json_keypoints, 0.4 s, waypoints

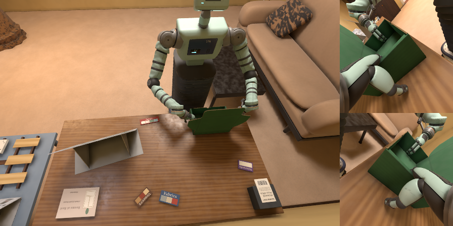R 483 -108 787, 0 1 -100, 10 99 1, 35, tips 13 15 104, 18 63 106, 4 63 105. L 486 175 787, 0 -2 -100, -8 100 -2, 33, tips 13 -15 104, 17 -61 105, 4 -62 105. Base. Camera 1025 -322 1769, -54 7 -84, 10 99 2
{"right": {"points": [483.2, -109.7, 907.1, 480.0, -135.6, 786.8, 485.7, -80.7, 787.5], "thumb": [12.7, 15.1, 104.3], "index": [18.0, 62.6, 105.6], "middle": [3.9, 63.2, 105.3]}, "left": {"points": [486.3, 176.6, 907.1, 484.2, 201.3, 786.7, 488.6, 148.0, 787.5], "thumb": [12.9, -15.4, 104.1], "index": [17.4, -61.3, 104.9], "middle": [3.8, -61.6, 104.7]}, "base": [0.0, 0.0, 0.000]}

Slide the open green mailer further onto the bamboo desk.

{"right": {"points": [484.0, -109.6, 898.5, 481.6, -129.4, 778.5, 486.0, -90.4, 778.4], "thumb": [12.9, 15.5, 103.6], "index": [17.1, 58.9, 105.2], "middle": [2.9, 52.2, 102.2]}, "left": {"points": [486.9, 175.8, 899.1, 484.4, 199.8, 778.9, 488.9, 150.3, 779.2], "thumb": [13.0, -15.3, 104.1], "index": [17.6, -60.1, 105.1], "middle": [2.8, -54.7, 103.1]}, "base": [0.1, 0.0, 0.000]}
